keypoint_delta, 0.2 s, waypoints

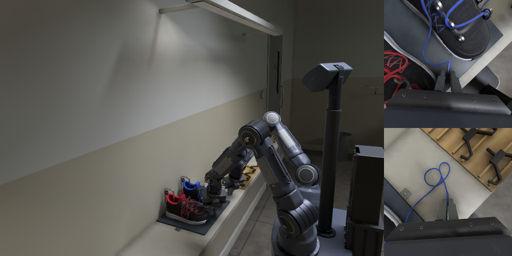R 185 704 1363, -14 91 38, 94 0 35, 3. L 70 695 1148, -5 97 24, 98 0 20, 12. Base. Camera 719, -1 23 97, 100 4 0

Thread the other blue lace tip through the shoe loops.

R500501501505500500496500497 L500499500504500501495499500 B500500500
